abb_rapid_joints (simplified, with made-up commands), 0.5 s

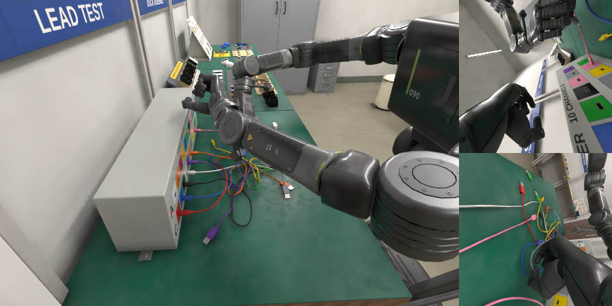R joints 72 53 -71 94 105 -59 -88, 529 -192 26, 43 9 -90, -32 95 -5, 0, tips 18 35 104, 19 56 105, 7 44 73, -9 40 65, -21 39 59. L joints 83 22 -87 78 48 15 -50, 660 -90 208, 89 -45 2, 44 87 -22, 10, tips 17 -29 107, 17 -65 108, 6 -43 74, -10 -40 66, -22 -39 59. Torso joints 221. Base. Camera 569 512 431, -2 -83 -56, -100 4 -2
T_ROB_R: MoveAbsJ [72.4,53.2,-70.7,93.6,104.6,-59.3,-88.2], v10, fine, tool0;
T_ROB_R: g_MoveTo 0.0;
T_ROB_R: Set_thumb [17.7,35.0,104.1];
T_ROB_R: Set_index [19.0,55.6,105.0];
T_ROB_R: Set_middle [6.5,43.9,72.8];
T_ROB_R: Set_ring [-9.5,40.4,64.9];
T_ROB_R: Set_little [-21.5,39.1,58.7];
T_ROB_L: MoveAbsJ [83.1,22.3,-86.9,77.6,47.9,15.4,-49.7], v10, fine, tool0;
T_ROB_L: g_MoveTo 10.0;
T_ROB_L: Set_thumb [17.3,-29.2,106.6];
T_ROB_L: Set_index [17.4,-65.1,107.8];
T_ROB_L: Set_middle [6.1,-43.2,74.2];
T_ROB_L: Set_ring [-9.7,-39.7,65.8];
T_ROB_L: Set_little [-21.8,-39.4,59.1];
Set_torso [221.1];
Set_base [0.0,0.0,0.0];

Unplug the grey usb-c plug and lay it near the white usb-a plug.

T_ROB_R: MoveAbsJ [72.0,55.5,-69.7,97.0,104.0,-55.7,-80.6], v30, fine, tool0;
T_ROB_R: g_MoveTo 10.0;
T_ROB_R: Set_thumb [16.8,27.1,108.6];
T_ROB_R: Set_index [17.9,61.6,107.6];
T_ROB_R: Set_middle [6.6,43.9,73.7];
T_ROB_R: Set_ring [-9.5,40.4,65.8];
T_ROB_R: Set_little [-21.4,39.1,59.4];
T_ROB_L: g_MoveTo 10.3;
T_ROB_L: Set_thumb [17.4,-28.8,106.8];
T_ROB_L: Set_index [17.2,-64.6,107.6];
T_ROB_L: Set_middle [6.0,-43.4,74.7];
T_ROB_L: Set_little [-21.5,-39.5,58.6];
Set_base [-0.1,0.0,0.0];
